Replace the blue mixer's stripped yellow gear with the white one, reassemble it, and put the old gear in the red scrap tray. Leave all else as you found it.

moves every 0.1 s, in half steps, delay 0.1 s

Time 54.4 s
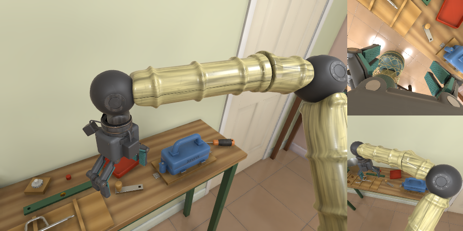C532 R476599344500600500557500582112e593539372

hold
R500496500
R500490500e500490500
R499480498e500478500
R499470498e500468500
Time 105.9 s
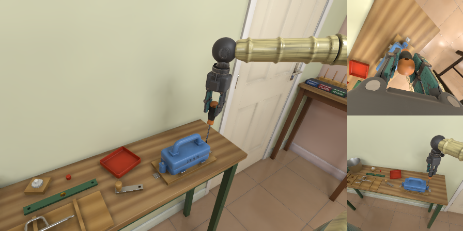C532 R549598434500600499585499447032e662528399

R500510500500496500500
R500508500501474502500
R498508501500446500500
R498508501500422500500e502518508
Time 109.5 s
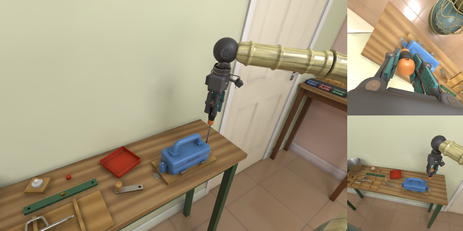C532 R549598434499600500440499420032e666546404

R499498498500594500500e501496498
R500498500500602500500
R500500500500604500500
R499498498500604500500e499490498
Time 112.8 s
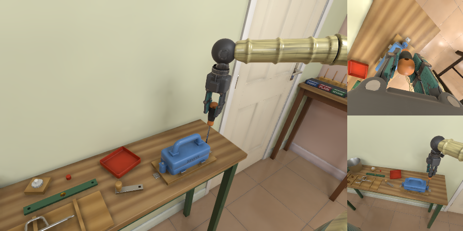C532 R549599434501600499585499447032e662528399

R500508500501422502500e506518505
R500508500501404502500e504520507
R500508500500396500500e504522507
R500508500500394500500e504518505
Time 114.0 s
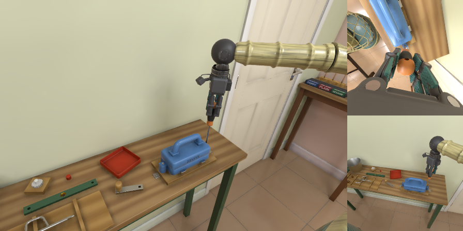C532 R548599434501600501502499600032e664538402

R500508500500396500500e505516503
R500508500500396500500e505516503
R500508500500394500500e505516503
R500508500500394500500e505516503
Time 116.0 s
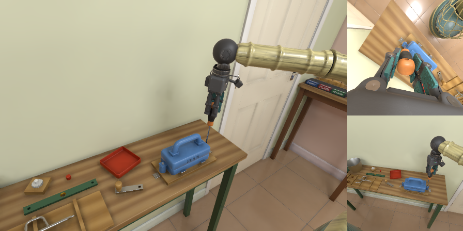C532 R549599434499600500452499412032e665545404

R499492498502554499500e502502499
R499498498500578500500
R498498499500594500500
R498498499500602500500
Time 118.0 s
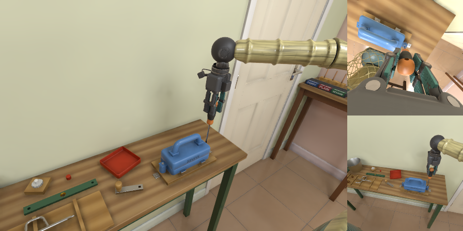C532 R548598435501600500581499559032e663533401

R499498498500604500500e497490497
R499498498499604498500
R499498498500602500500
R498498499500588500500e498486494
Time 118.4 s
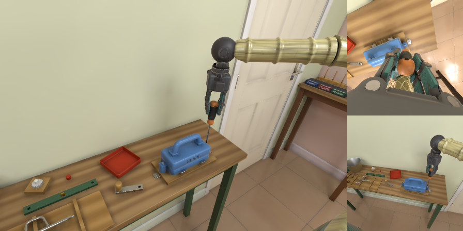C532 R549598434501600499599499485032e662530400

R499498498500568500500
R500500500500538500500
R499498498500512500500
R499498498
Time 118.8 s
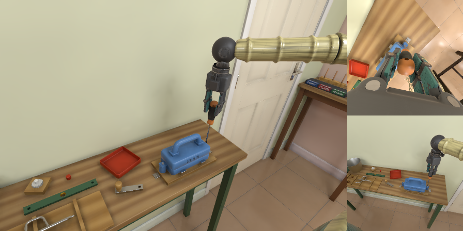C532 R549598435500600499585499447032e662527399

hold
R499500498500500500500
R499504498
R499506498
R498508499
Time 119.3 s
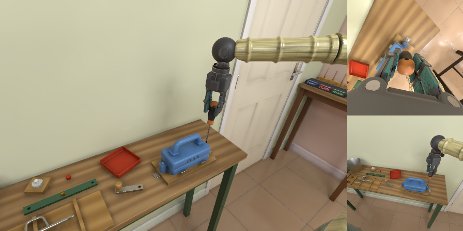C532 R549598434500600499585499447032e662528399

R498508499500496500500
R500508500501474502500
R500508500501446502500e506522507
R500508500501420502500e504522507
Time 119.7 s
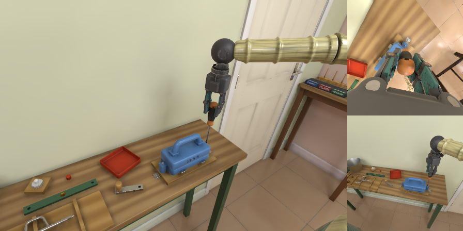C532 R548599434501600499589499453032e662528399

R500508500500404500500e504520507
R500508500500398500500e504522507
R500508500500396500500e504522507
R500508500500394500500e504522507
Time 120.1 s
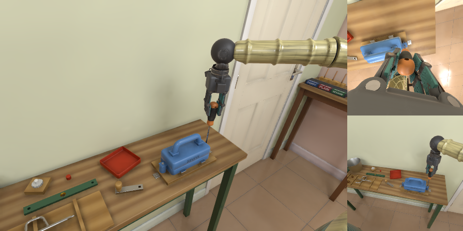C532 R548599434501600500598499518032e662532401

R500508500500396500500
R500508500500396500500
R500508500500396500500e506518505
R500508500500394500500e506520505
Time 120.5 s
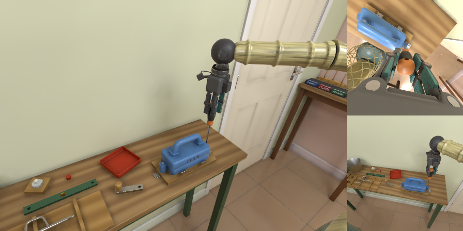C532 R549599434501600501557499582032e663535401

R501508502500394500500e505516503
R501508502500396500500e503516503
R500508500500396500500e504520505
R500508500500394500500e505516503
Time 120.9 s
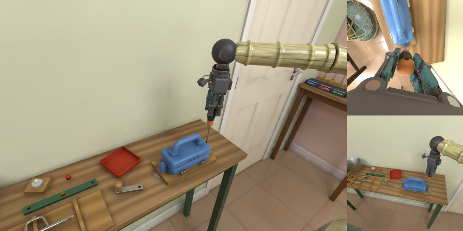C532 R549599434501600501483499598032e664538402

R500508500500394500500e503514503
R500506500500396500500e503516503
R498506501500396500500
R500506500500396500500
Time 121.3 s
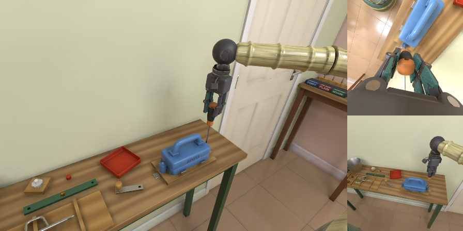C532 R549599434500600502418499558032e665541403

R500506500502394499500e505516503
R499506498500394500500
R500506500500396500500
R500506500500396500500
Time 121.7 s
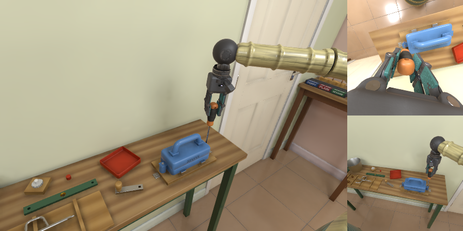C532 R548599434499600501401499483032e665543403

R500506500500398500500e501514504
R500506500500410500500
R500506500500430500500
R498506501500460500500
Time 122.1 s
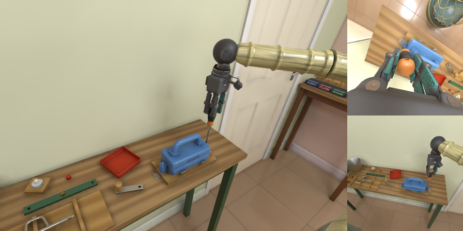C532 R549599434499600500438499422032e666545404

hold
hold
R499506498
hold
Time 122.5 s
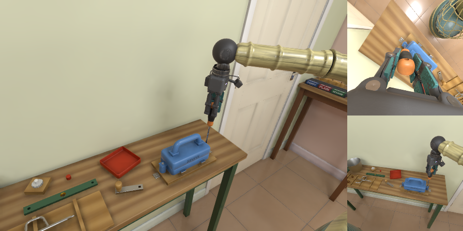C532 R548599434499600500452499412032e665545404

R500500500
R500492500
R500480500
R499470498500504500500
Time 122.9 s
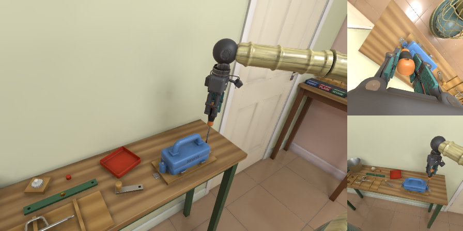C532 R549599434499600500452499412032e665545404

R497462497500522500500e498490499
R496462493500546500500e498490499
R496472480500570500500e499486496
R494480466500586500500e500484494
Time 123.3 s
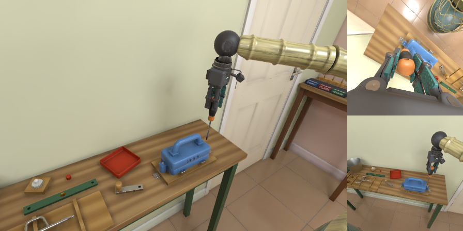C532 R548592434498600500438499422032e665543403

R492486459498592499500e498482494
R490488459498592499500e498480494
R488492460498592499500e496480495
R484492459498594501500e493480496
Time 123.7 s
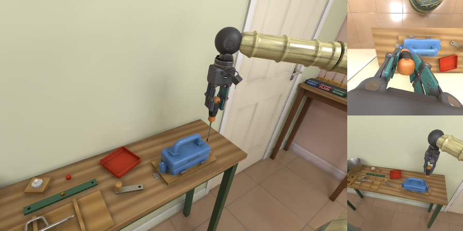C532 R547588426499600500403499477032e665539402

R478494461498594501500e487474498
R471494467498594499500e477468500
R466498470498596499500e471466502
R462498471499596498500e467464501
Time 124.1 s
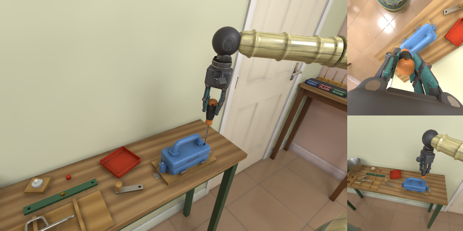C532 R542587418498600500411499546032e662533401

R463498473498596501500e466462499
R463498473498594501500e466464499
R463498473498596499500e464460498
R463500473498596499500e461458495
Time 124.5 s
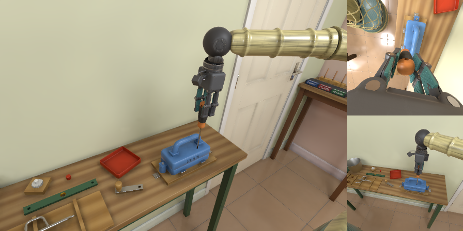C532 R535587412499600500463500593032e655525402

R461498474499598498500e460454493
R461498474500598500500e460452491
R460498472498598501500e459450487
R462498471498600499500e456450484
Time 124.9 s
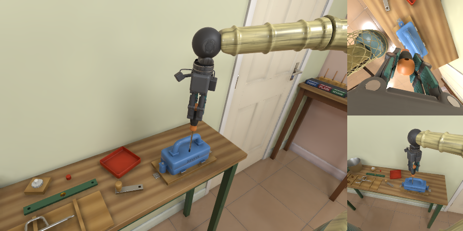C532 R526587407499600500535501594032e646515400

R461498474499600498500e451448481
R458498477499602498500e448444478
R455500482498606501500e443442475
R451502489498608501500e436442473
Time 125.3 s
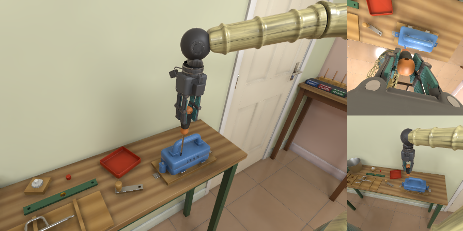C532 R518587401499600499590501544032e635503396

R450502500499608498500e431442470
R450504506499610498500e428444467
R456506507499610498500e432446462
R464506506500610500500e436448458
